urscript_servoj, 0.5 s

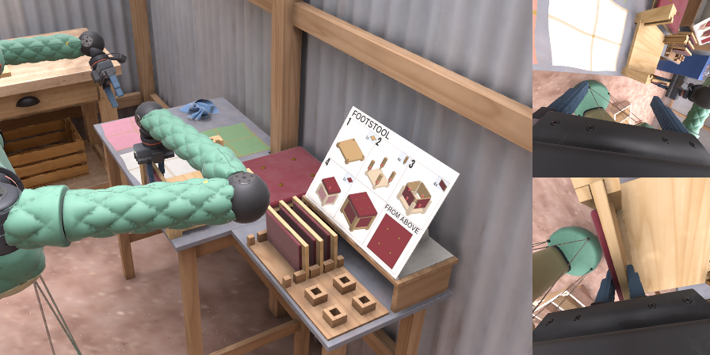R joints 90 24 -90 123 91 -90 12, 543 73 134, -1 0 -100, 100 -6 -1, 21. L joints 84 94 -76 124 -54 70 -151, 550 437 251, 13 -64 -76, -1 -77 64, 110. Torso joints 591. Base. Camera 69 -1431 1103, 42 74 -53, 87 -49 1
servoj([1.5769, 0.4218, -1.5651, 2.1507, 1.5809, -1.5716, 0.2144]) # right
rq_move(207) # right
servoj([1.4748, 1.6422, -1.3211, 2.1673, -0.9435, 1.2194, -2.6384]) # left
rq_move(0) # left
set_torso([0.591])
set_base([0.000, 0.000, 0.0000])

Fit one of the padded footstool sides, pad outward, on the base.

servoj([1.5617, 0.4217, -1.5776, 2.1495, 1.5593, -1.5634, 0.2133]) # right
rq_move(255) # right
